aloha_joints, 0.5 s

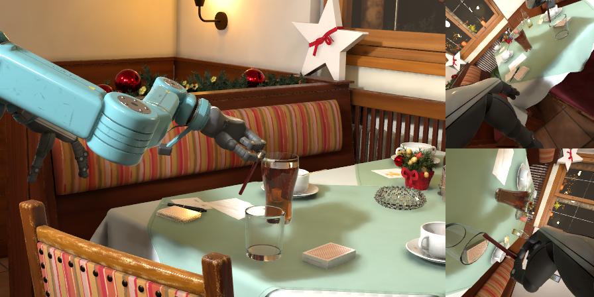R joints 61 44 -62 100 1 -80 9, 620 -355 194, 29 -81 -51, 94 35 -3, 0, tips 18 37 106, 19 54 108, 7 44 68. L joints 22 -6 -56 125 -23 -115 43, 349 -17 129, -4 0 -100, -100 0 4, 96, tips 15 12 123, 21 -106 124, 4 -106 125. Torso joints 293. Camera -305 -1414 508, 60 77 -21, 79 -61 2
[0.378, -0.101, -0.977, 2.173, -0.396, -2.015, 0.756, 1.00, 0.015, 0.012, 0.123, 0.021, -0.106, 0.124, 0.004, -0.106, 0.125, 1.061, 0.768, -1.087, 1.742, 0.014, -1.403, 0.153, 0.00, 0.018, 0.037, 0.106, 0.019, 0.054, 0.108, 0.007, 0.044, 0.068, 0.293]

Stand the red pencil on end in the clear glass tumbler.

[0.378, -0.101, -0.977, 2.173, -0.396, -2.015, 0.756, 1.00, 0.015, 0.012, 0.123, 0.021, -0.106, 0.124, 0.004, -0.106, 0.125, 1.033, 0.811, -1.139, 1.694, -0.152, -1.339, 0.152, 0.00, 0.018, 0.039, 0.105, 0.020, 0.051, 0.107, 0.007, 0.044, 0.067, 0.293]
